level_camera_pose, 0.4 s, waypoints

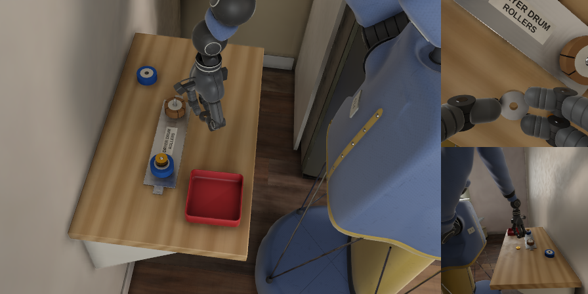R 14 905 749, 0 100 1, -45 -1 89, 20, tips 0 -25 159, 15 19 161, -15 17 160. Base. Camera 968, 5 81 58, 100 -6 0
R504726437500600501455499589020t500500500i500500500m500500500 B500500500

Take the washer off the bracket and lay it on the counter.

R505740436500600500457501590005t500504498i500494497m500496498
